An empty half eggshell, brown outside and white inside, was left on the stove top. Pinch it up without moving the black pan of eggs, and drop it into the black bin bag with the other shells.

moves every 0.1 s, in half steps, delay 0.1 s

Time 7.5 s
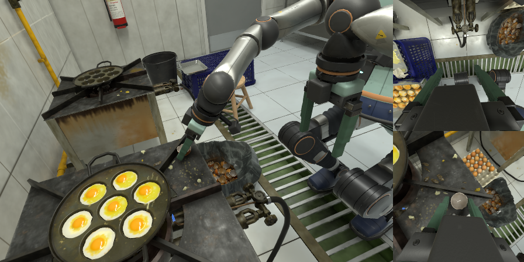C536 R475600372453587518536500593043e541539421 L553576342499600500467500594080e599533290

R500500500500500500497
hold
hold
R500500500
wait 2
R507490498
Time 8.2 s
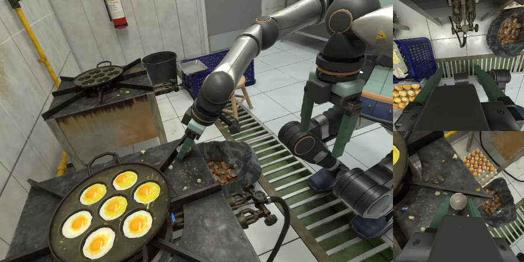C536 R475600372453587518536500593041e541539421 L553576342499600500467500594080e600533290

R513476498
R520456504
R526444517
R532440544
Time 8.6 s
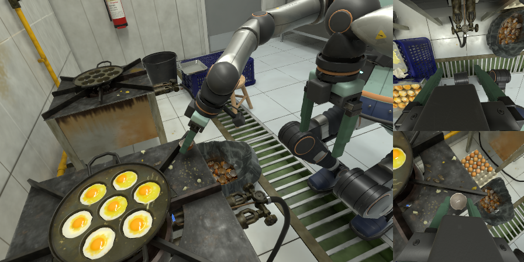C536 R479592373453587518536500593041e537535427 L553576342499600500467499594080e600533290

R534442570500500500500e462458597
R532462590500498500500
R532484601501496498500
R527508604499494496500
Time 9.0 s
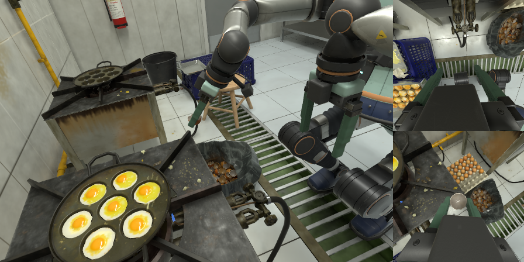C536 R486583391452586516534501594041e530529451 L553576342499600500467499594080e600533290

R525522605501494496500
R522538600501494496500
R521548597501494496500e513518603
R520558593501494496500e520518595
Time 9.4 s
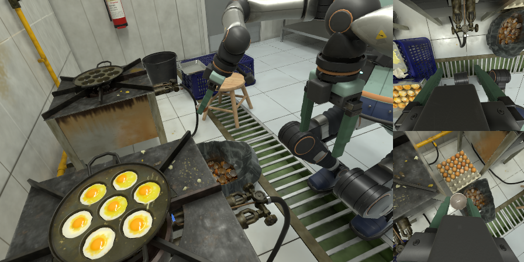C536 R491590413453587514529500596041e531532475 L553576342499600500467499594080e600533290

R520564586499494497500e526524588
R520574582499494497500e529526579
R519576578501492496500
R517580571501492496500
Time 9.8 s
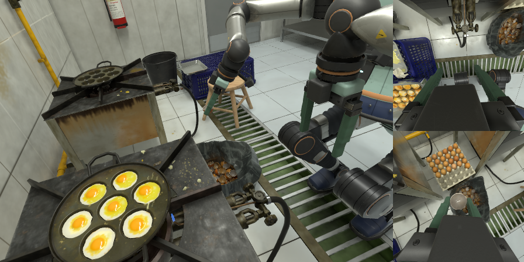C536 R495606431454588511524500597041e537537492 L553576342499600500467499594080e600533290

R516584568499492497500
R514588561499492497500
R514590555499494497500
R512594552499494497500e523524526
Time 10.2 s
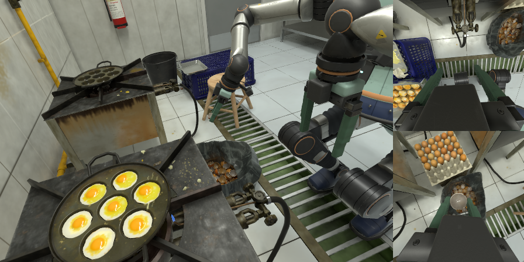C536 R499628446455589508518500598041e544544503 L553576342499600500467499594080e600533290

R511596550499492497500e518524516
R511596544501492498500e514528509
R512600542501494498500e510532501
R510602535499494497500e506536494
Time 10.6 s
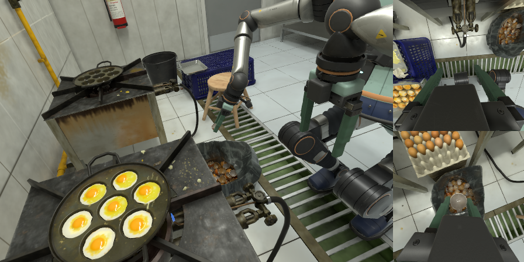C536 R501649456456590506512500599041e547550505 L553576342499600500467499594080e600533290

R508604532499494497500e506544487
R508604528498494499500e504548480
R507604523498494499500e503552472
R506606519499494497500
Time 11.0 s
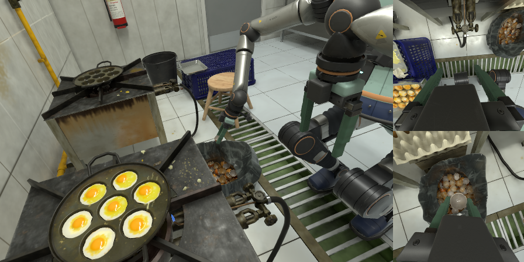C536 R502669461457590503508500600041e548560500 L553576342499600500467500594080e600533290

R505608516501494498500
R504604514500498500500
R503600511
R504592508e523570436
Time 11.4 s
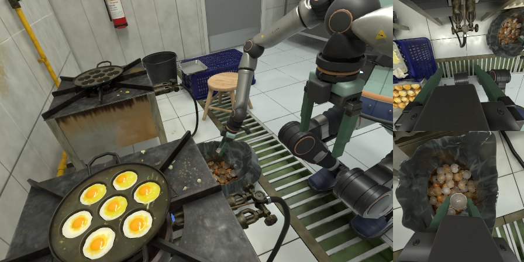C536 R503693465458591502506500600041e551576489 L553576342499600500467500594080e600533290

R503580505e525562430
R499566504
R503556505
R506540508503500499500
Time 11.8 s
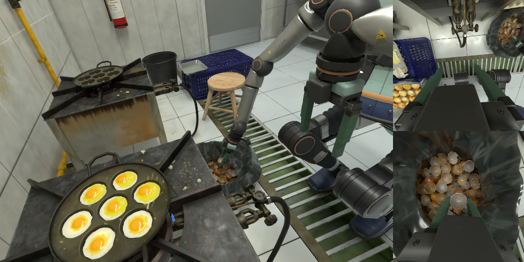C536 R504708465458591502506501600041e558589474 L553576342499600500467500594080e600533290

R499522502
R492506498499500502500
hold
R499500502
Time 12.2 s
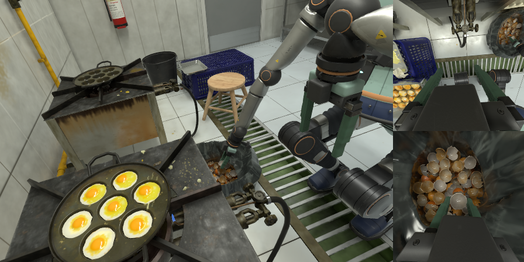C536 R504711465458591502505501600041e562593467 L553576342499600500467500594080e600533290

hold
R498500499500500500511
hold
hold
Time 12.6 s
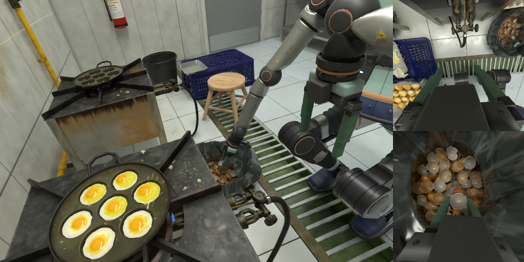C536 R504711465458591502506501600050e562593466 L553576342499600500467500594080e600533290

hold
R504500501
R511496506501502498500
R503480503
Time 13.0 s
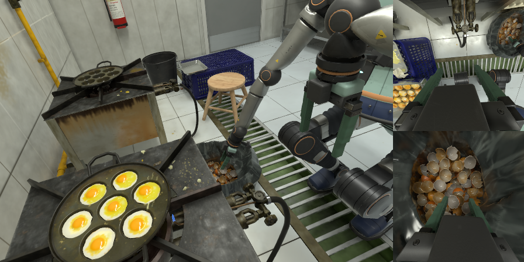C536 R505711466459591502506500600052e561592469 L553576342499600500467500594080e600533290

R496456494499500502500
R499440496499498502528
R505426497
R511416497
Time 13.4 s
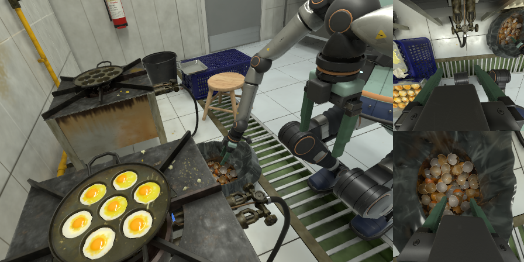C536 R505698466457590503506500600066e554581486 L553576342499600500467500594080e600533290

R513412498
R513412498
R513428498
R511442497
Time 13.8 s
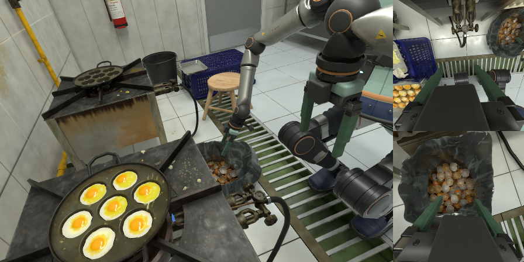C536 R507680465457590502506500600080e553568500 L553576342499600500467500594080e600533290

R509458499
R504472499e498478514
R504488499500500500500e496488505
hold
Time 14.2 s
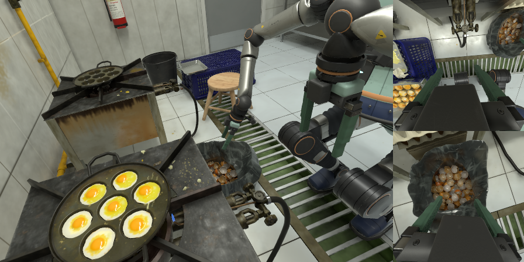C536 R508673465458591502506500600080e552563504 L553576342499600500467500594080e599533290

hold
hold
hold
hold
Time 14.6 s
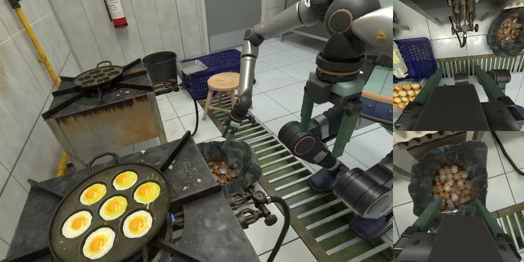C536 R509673465458591502506500600080e552563504 L553576342499600500467500594080e599533290

hold
hold
hold
hold
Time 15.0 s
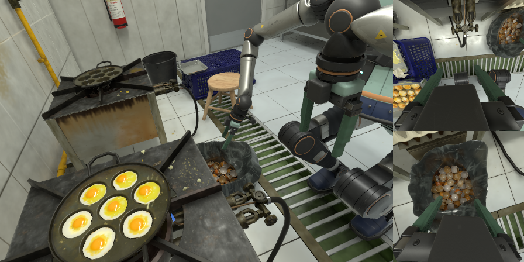C536 R509673465458591502506500600080e552563504 L553576342499600500467500594080e599533290

done
